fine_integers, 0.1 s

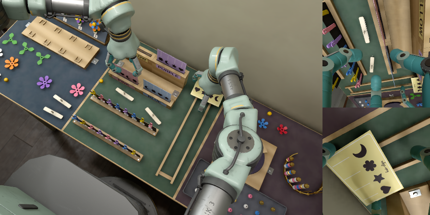R 649 -113 40, 2 1 -100, -57 82 0, 121, tips 0 -72 147, 55 31 147, -61 35 147. L 543 146 160, -6 -10 -99, 96 25 -9, 47, tips 0 32 147, 27 -16 147, -27 -16 146. Base. Camera 224 -139 897, 32 16 -93, 51 -86 3
64918,-11315,3957,-9355,29779,104,12116,0,-7206,14687,5493,3107,14741,-6102,3546,14668,54331,14577,16020,19034,24802,-1870,4715,0,3183,14677,2724,-1582,14670,-2715,-1577,14639,0,0,0

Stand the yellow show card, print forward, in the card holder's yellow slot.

64506,-11173,10104,-10812,28250,719,10553,0,-6798,14763,5372,3078,14782,-5760,3025,14771,53399,12031,18404,16589,26654,-3618,4772,0,3247,14656,2798,-1601,14669,-2789,-1598,14638,15,0,-1
